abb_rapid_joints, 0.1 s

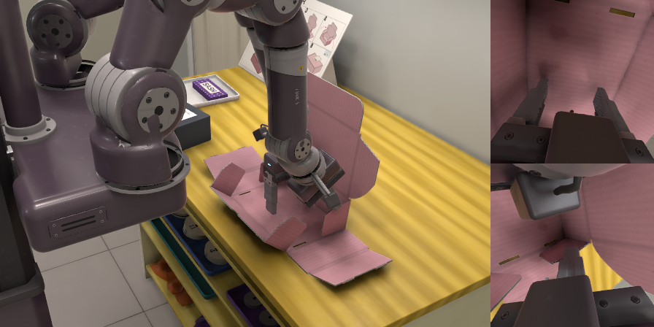R joints -10 24 68 83 0 -31 -81, 465 -117 85, 57 10 -81, 82 -1 57, 0. L joints -27 61 19 82 1 18 -63, 431 -5 31, 0 0 -100, -100 -1 0, 70. Torso joints 788. Base. Camera -151 -862 737, 42 75 -51, 87 -49 -1
T_ROB_R: MoveAbsJ [-10.1,24.4,67.8,83.1,0.1,-30.9,-81.2], vmax, fine, tool0;
T_ROB_R: g_MoveTo 0.0;
T_ROB_L: MoveAbsJ [-27.5,60.6,19.4,82.3,0.9,17.7,-62.8], vmax, fine, tool0;
T_ROB_L: g_MoveTo 69.8;
Set_torso [787.9];
Set_base [0.0,0.0,0.0];

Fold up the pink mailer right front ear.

T_ROB_R: MoveAbsJ [-10.2,24.9,67.9,82.8,0.1,-30.9,-81.1], vmax, fine, tool0;
T_ROB_L: MoveAbsJ [-26.4,51.8,20.6,89.7,0.9,17.9,-63.8], vmax, fine, tool0;
